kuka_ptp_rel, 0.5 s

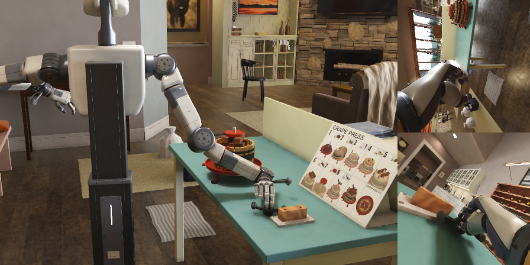R joints -20 21 78 42 -55 -101 120, -264 -597 39, -76 20 -61, -59 16 79, 5, tips 15 38 124, 24 58 125, 6 59 126, -10 40 61, -21 40 55. L joints 40 79 -54 119 112 -40 -100, 473 243 281, 60 -18 -78, 26 96 -2, 32, tips 15 -23 125, 23 -70 125, 7 -71 126, -10 -40 66, -22 -39 60. Torso joints 818. Base. Camera -1690 -136 714, 96 -13 -25, -13 -99 0

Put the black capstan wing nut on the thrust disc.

R: PTP_REL {A1 -3.15, A2 -4.08, A3 0.36, A4 14.30, A5 -0.08, A6 -4.83, A7 -8.74}
R: GRIP(0.0)
R: SET_ring({ring_x 0.1, ring_y 0.5, ring_z -2.4})
R: SET_little({little_x -0.8, little_y 0.2, little_z -2.2})
L: PTP_REL {A1 0.10, A2 -0.14, A3 -0.03, A4 -0.01, A5 -0.23, A6 -0.07, A7 0.24}
L: GRIP(32.0)
